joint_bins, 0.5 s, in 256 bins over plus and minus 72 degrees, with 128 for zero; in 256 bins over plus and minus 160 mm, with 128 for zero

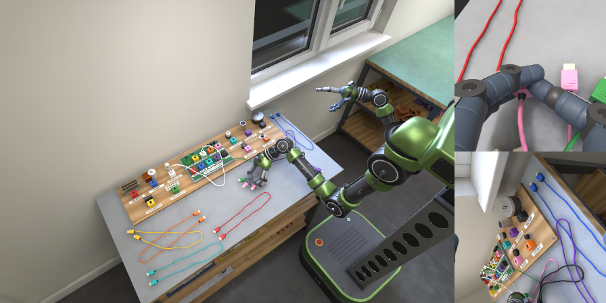R joints -7 -3 136 40 -49 143, 562 -70 1024, 69 37 -62, -44 -46 -77, 126, tips 0 -75 145, 12 74 146, -12 74 146. L joints 6 4 104 -46 -79 159, 463 449 832, -37 74 -56, 93 27 -26, 0, tips 0 6 141, 12 3 141, -12 -17 148. Torso joints 537. Base. Camera -53 923 1995, 51 -33 -79, -56 -83 -2

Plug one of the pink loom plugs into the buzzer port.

128 128 128 128 128 128 255 128 128 128 128 128 128 128 128 128 136 140 138 167 112 116 0 128 135 133 128 122 132 128 122 132 128 128 128 128
